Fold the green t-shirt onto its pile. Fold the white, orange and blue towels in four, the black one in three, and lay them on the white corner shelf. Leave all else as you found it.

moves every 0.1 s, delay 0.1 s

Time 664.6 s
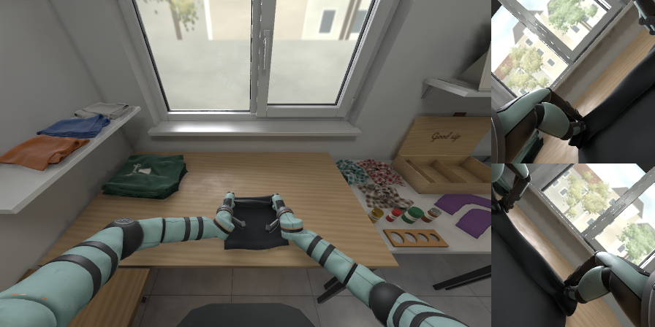C541 R531659365493582557490443581000t509530604i516540605m505543607e581618265 L484658368503582557496557418000t516471604i518458605m504461604e424598295 E500540

hold
R500498497 L500498497
R500498494 L500498495
R500498491 L499498494
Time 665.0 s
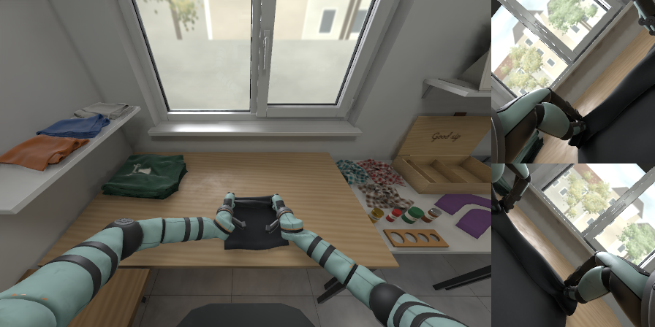C541 R531659364493582557490443581000t509530604i516540605m505543607e581618264 L484658367503582557496557418000t516471604i518458605m504461604e423598294 E500540

R500498490 L499498493
R501498489 L499497492
R500498489 L500497492
R500499491e504501496 L500498493
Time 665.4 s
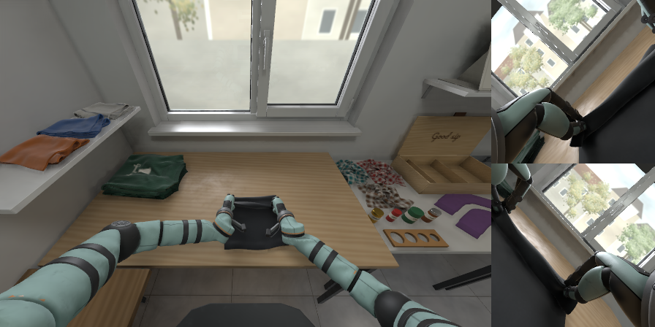C541 R531659360493582557490443581000t509530604i516540605m505543607e583619261 L484658364503582557496557418000t516471604i518458605m504461604e422599294 E500540

R500498493e504500498 L500499495
Re502500499 L499499497
hold
hold
